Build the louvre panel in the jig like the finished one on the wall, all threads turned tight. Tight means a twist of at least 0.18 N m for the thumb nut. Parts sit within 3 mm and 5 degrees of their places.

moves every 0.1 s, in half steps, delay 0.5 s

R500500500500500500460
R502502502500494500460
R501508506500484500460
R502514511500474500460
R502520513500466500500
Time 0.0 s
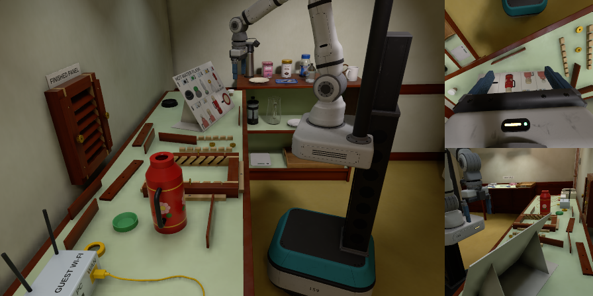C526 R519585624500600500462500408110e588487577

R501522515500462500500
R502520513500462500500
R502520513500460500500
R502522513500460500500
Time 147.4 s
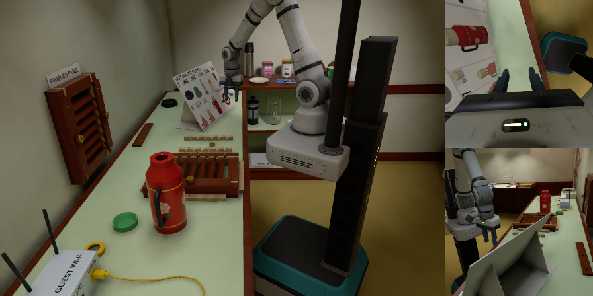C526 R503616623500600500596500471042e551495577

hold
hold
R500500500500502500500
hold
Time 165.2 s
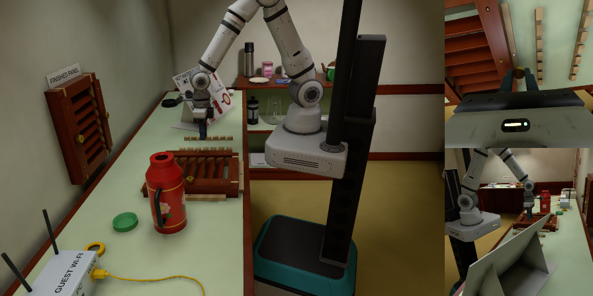C526 R476622524500600501506499600024e536495538

hold
hold
hold
hold
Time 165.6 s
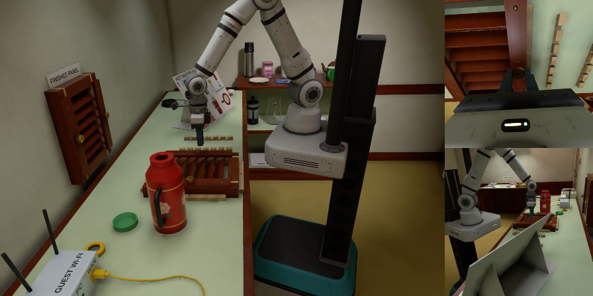C526 R475625519500600500502500600024e533496535

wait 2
R492512500
R482524500
R484526501
R492518500
R500514500
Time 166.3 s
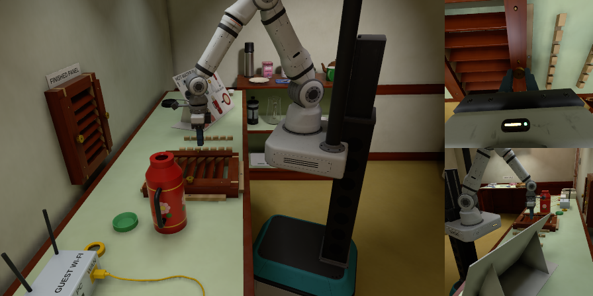C526 R475625519500600500502500600024e534496535

R500512500
R500508500
hold
hold
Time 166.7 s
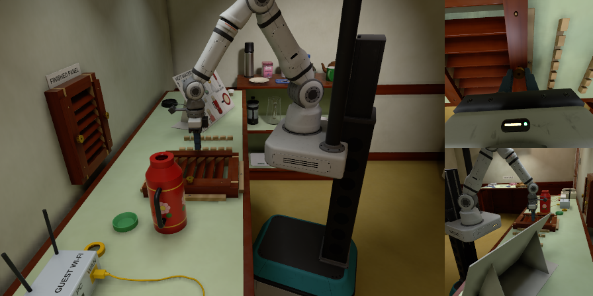C526 R472630519500600500502500600024e529499534

hold
R500502500500504500500
R500506500500508500500
R500508500500520500500
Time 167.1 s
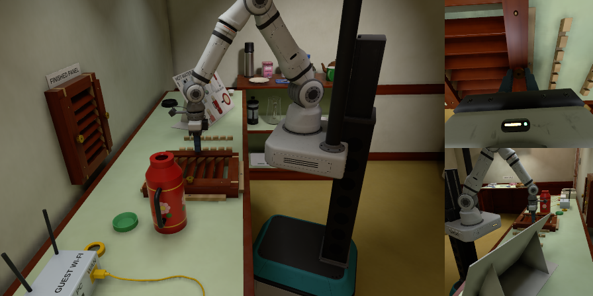C526 R472631519500600500502500600024e527500534

R500506500500536500500
R500502500500556500500
R500502500500574500500
R500502500500588500500
R500502500500600500500
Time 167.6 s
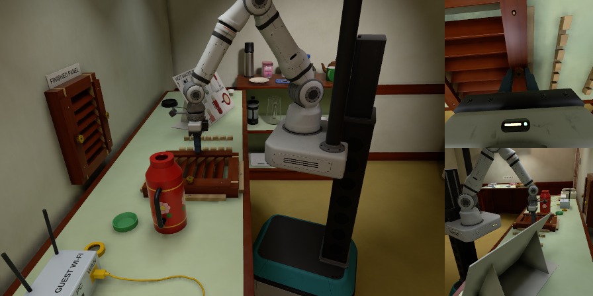C526 R472632519500600500509500600024e527501533

R500502500500606500500
R500502500500606500500
R500502500500606500500
R500502500500606500500
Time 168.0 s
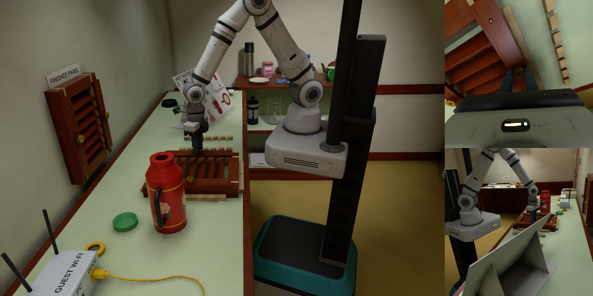C526 R472632519500600501557500582024e527501533

R500502500500606500500
R500502500500606500500
R500502500500606500500
R500502500500606502500
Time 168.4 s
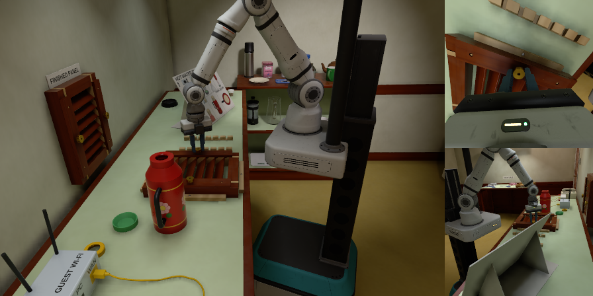C526 R472632519500600500598500519024e526501533

R500502500500606502500
R500502500500606500500
R500502500500606500500
R500502500500606500500
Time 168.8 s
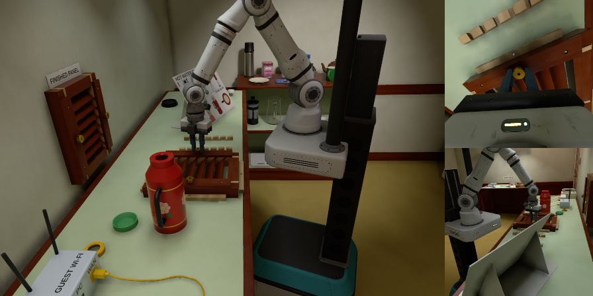C526 R472632519500600500578500437024e526501533

R500502500500606500500
R500502500500606500500
R500502500500606500500
R500502500500606500500
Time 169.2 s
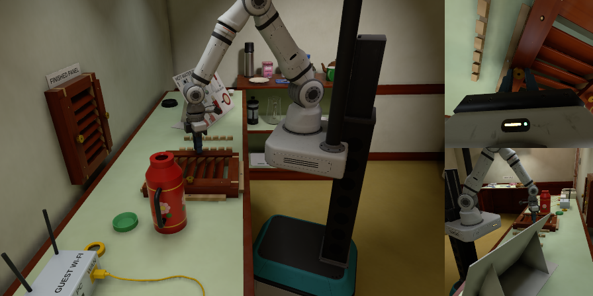C526 R472632519500600500511500401024e527501534

R500500500500606500500
R500500500500602500500
R500500500500576500500
R500500500500550500500
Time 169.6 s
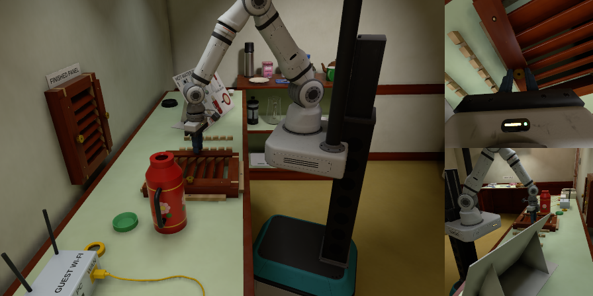C526 R472632519500600500438500421024e527501533

R500500500500538500500
R500500500500536500500
R500500500500534500500
R500500500500538500500
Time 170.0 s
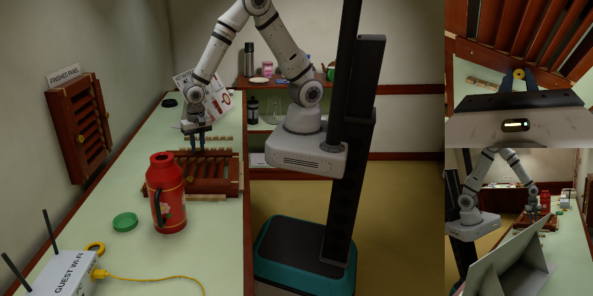C526 R472633519500600500404500473024e527501533

R500500500500562500500
R500500500500590500500
R500500500500602500500
R500500500500602500510
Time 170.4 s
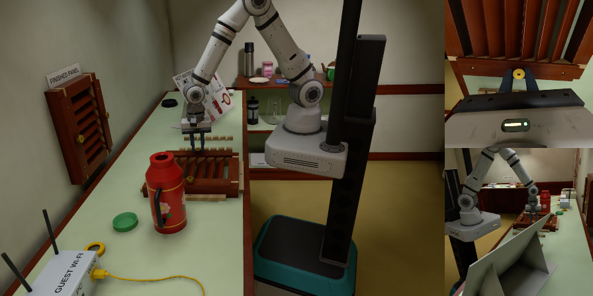C526 R472633519500600500400500500024e526501533

R500500500500590500508
R500500500500568500500
R500500500500522500500
R500500500500476500500
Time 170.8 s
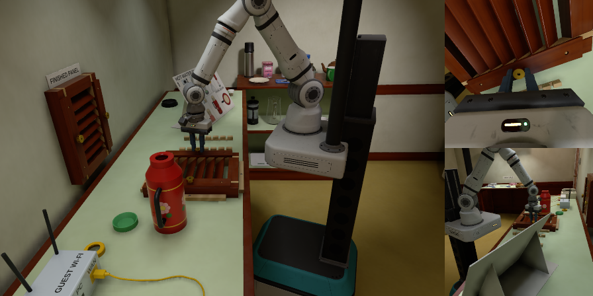C526 R472633519500600500420500560024e526501533

R500500500500436500500
R500500500500410500500
R500500500500398500500
R502500500500394500500
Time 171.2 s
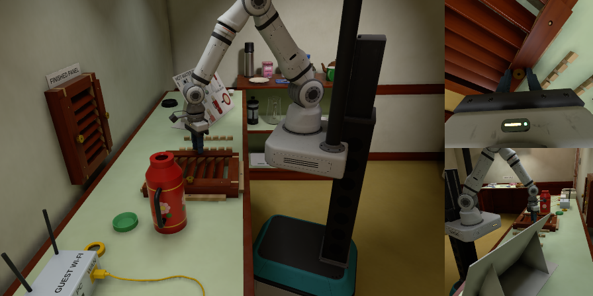C526 R472633519500600500445500583032e526501533

R502500500500394500500
R500498500500396500500
R500500500500396500500
R500500500500396500500
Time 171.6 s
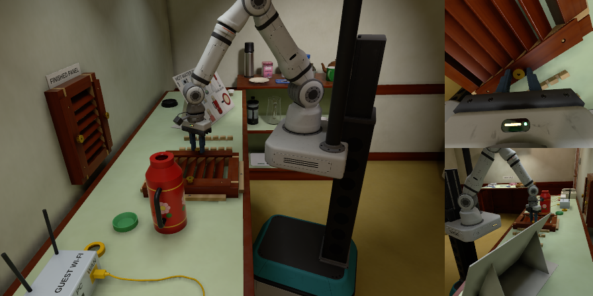C526 R472633519500600500405500532032e526501533

R500500500500396500500
R500500500500394500500
R500500500500394500500
R500500500500396500500
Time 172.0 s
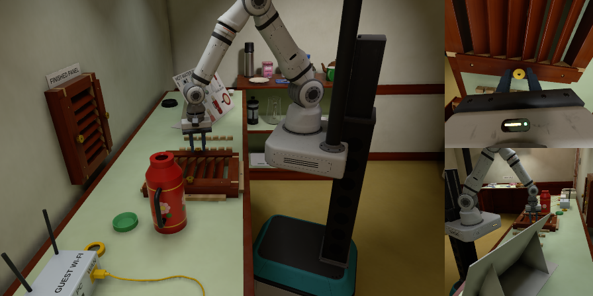C526 R472633519500600500406500465032e527501533

R500498500500396500500
R500498500500396500500
R500500500500396500500
R500500500500396500500
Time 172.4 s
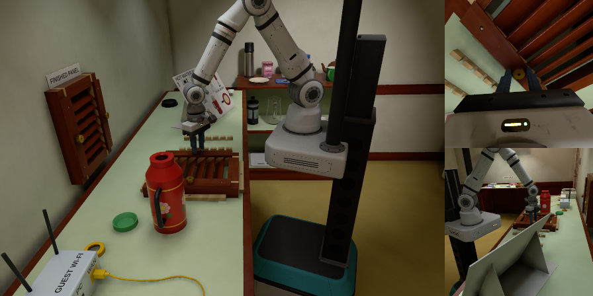C526 R472633519500600500458500409032e526501533

R500500500500394500500
R500500502500394500500
R500500502500396500500
R500500500502396500500
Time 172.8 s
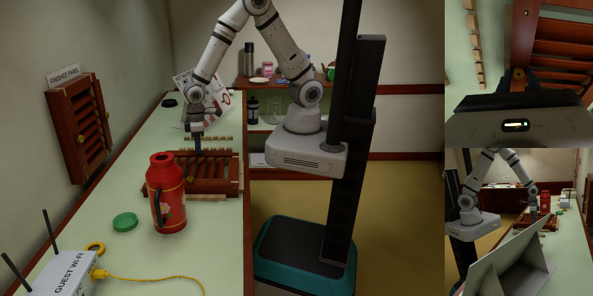C526 R472633519500600500533500405032e526501534

R500500500502396500500
R500500500500396500500
R500498500500394500500
R502498500500394500500
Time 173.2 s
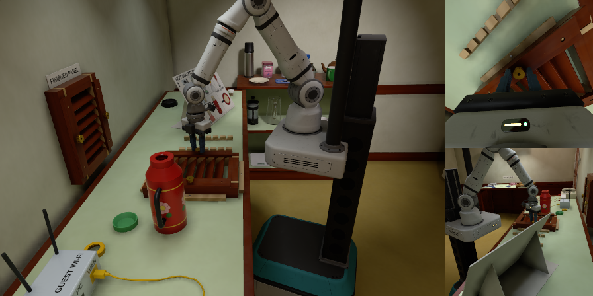C526 R472633519500600500589500455032e526501534

R502500498500396500500
R500500500500396500500
R500500500500396500500
R500500500500398500467
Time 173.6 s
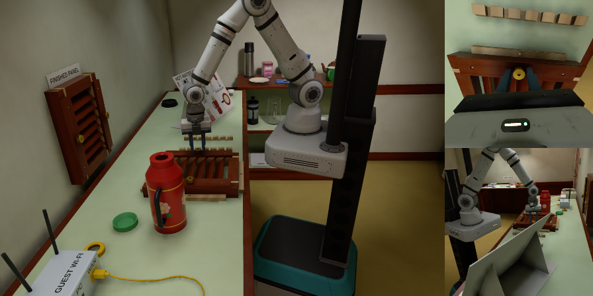C526 R472633519500600500595500531032e526501533

R500500500500410500500
R500500500500430500500
R500500500500460500500
hold
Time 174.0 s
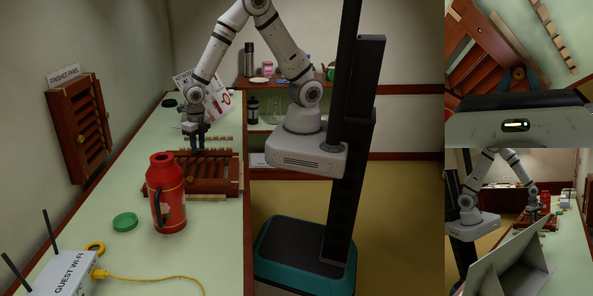C526 R472633519500600500538500593032e526501533

hold
hold
hold
hold
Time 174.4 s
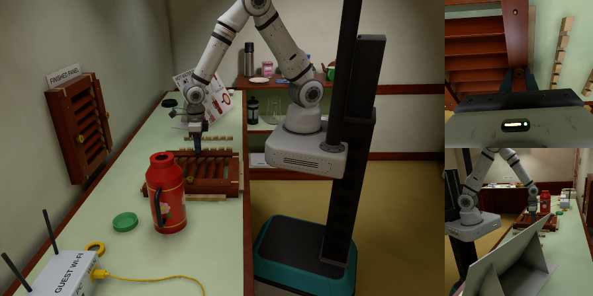C526 R472633519500600501496499600024e526501533

R500500500500518500500
R500500500500540500500
R500500500500570500500
R500500500500596500500
R500500500500610500500
R500500500500614500500
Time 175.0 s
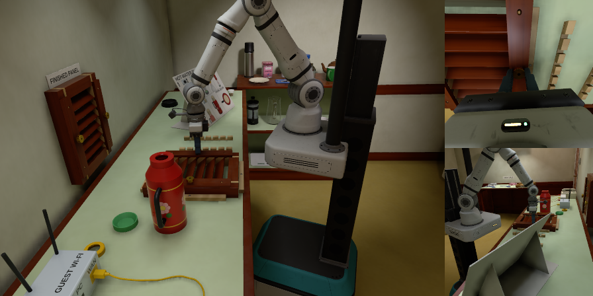C526 R472633519500600501501499600024e526501533

R500498500500614500500
R500498500500612500500
R500498500500612500500
R500498500500612500500
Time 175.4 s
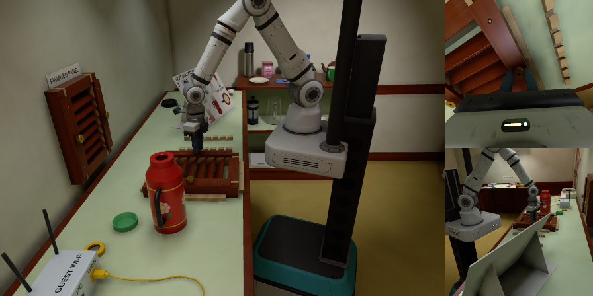C526 R472633519500600500561500579024e526501533

R500498500500612500500
R500498500500614500500
R500498500500614500500
R500498500500612500500
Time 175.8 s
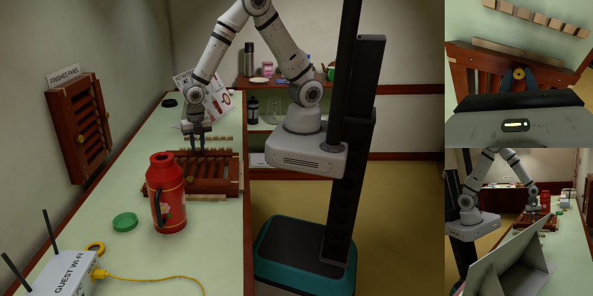C526 R472633519500600500600500508024e526501533

R500498500500612500500
R500498500500614500500
R500498500500614500500
R500498500500612500500
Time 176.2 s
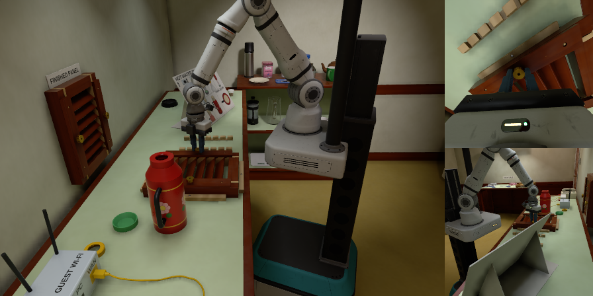C526 R472633519500600500573500432024e526501534

R500498500500612500500
R500498500500612500500
R500498500500614500500
R500498500500614500500
